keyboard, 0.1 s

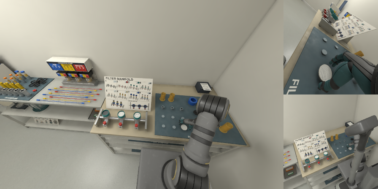R 340 721 332, -2 100 1, -80 -2 60, 60, tips 13 3 104, 18 75 105, 3 76 105. Base. Camera 1550, 0 73 69, 100 0 0

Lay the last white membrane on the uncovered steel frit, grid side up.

-
